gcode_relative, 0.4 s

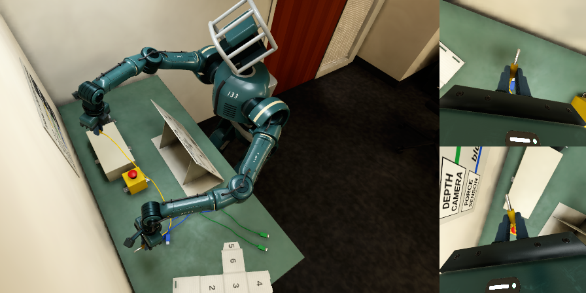R 632 -124 300, 13 -17 -98, -81 -59 -1, 12. L 661 305 97, 27 2 -96, 9 -100 0, 13. Base. Camera 657 679 1089, -39 -48 -79, -83 56 6

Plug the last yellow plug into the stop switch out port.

T1 G91 G1 X6.1 Y-10.1 Z4.2 A-2.4 B-1.8 C2.2 S0.0
T2 G91 G1 X9.3 Y56.4 Z22.9 A0.2 B-2.9 C21.2 S0.0
